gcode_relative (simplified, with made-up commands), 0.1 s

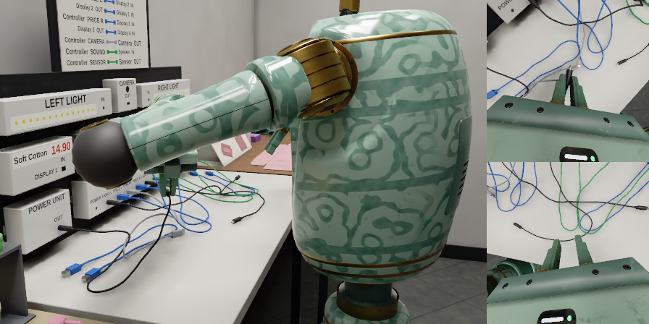R 370 -343 157, 45 26 -85, 52 -85 1, 28. L 434 91 133, 33 -36 -87, -73 -68 1, 10. Base. Camera -165 936 425, 43 -88 -22, -90 -44 0

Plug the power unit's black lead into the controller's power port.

T2 G91 G1 X11.5 Y-0.5 Z-1.3 A0.2 B-0.3 C4.1 S0.0
